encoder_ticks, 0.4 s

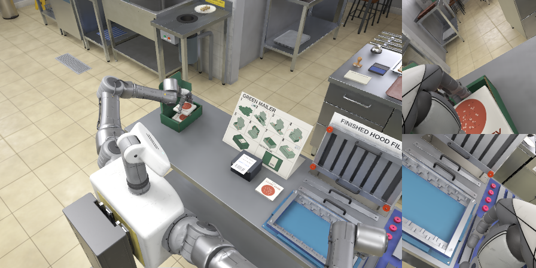R joints 48 117 -59 121 97 -48 24, 470 -564 222, -21 0 -98, 98 0 -21, 11, tips 16 31 122, 18 70 124, 7 47 80, -11 43 71. L joints 75 79 -98 87 64 -35 60, 726 546 106, 1 1 -100, -97 -24 -1, 96, tips 9 8 134, 25 -105 137, 7 -103 136, -11 -104 131. Torso joints 747. Base. Camera -224 -568 1245, 51 53 -68, 72 -70 -1
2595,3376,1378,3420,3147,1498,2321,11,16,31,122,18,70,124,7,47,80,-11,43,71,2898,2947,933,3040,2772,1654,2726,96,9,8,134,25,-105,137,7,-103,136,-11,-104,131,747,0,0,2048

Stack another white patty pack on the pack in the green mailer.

2595,3376,1378,3419,3147,1498,2321,11,16,31,123,18,70,124,7,47,81,-11,44,72,2888,2947,934,2998,2810,1679,2670,81,6,-9,136,25,-103,137,6,-97,136,-11,-100,131,747,0,0,2048
